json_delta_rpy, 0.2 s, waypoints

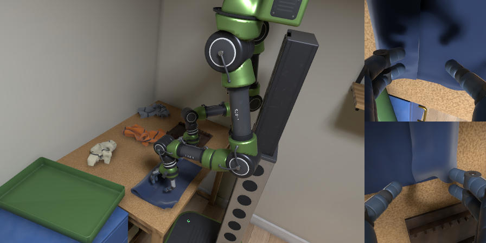R 258 -79 84, 31 -4 -95, 94 -13 31, 61, tips 0 -39 146, 12 38 147, -12 38 147. L 263 188 67, 29 -4 -96, -95 13 -29, 52, tips 0 35 145, 12 -34 147, -12 -34 147. Base. Camera -36 956 939, 25 -81 -52, -92 -37 13

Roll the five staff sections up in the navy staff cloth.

{"right": {"position": {"x": 1.0, "y": 11.7, "z": 0.3}, "rotation": {"roll": 0.3, "pitch": 0.7, "yaw": 0.0}, "grip": 0.81, "thumb": {"thumb_x": 0.0, "thumb_y": -23.0, "thumb_z": 0.0}, "index": {"index_x": 0.0, "index_y": 23.4, "index_z": -0.5}, "middle": {"middle_x": 0.0, "middle_y": 23.4, "middle_z": -0.5}}, "left": {"position": {"x": 5.4, "y": -3.1, "z": 4.8}, "rotation": {"roll": 0.3, "pitch": 0.7, "yaw": 0.0}, "grip": 0.75, "thumb": {"thumb_x": 0.0, "thumb_y": 24.4, "thumb_z": 0.0}, "index": {"index_x": 0.0, "index_y": -24.4, "index_z": 0.0}, "middle": {"middle_x": 0.0, "middle_y": -24.4, "middle_z": 0.0}}, "base": {"forward": -0.1, "left": 0.0, "turn_left": 0.0}}
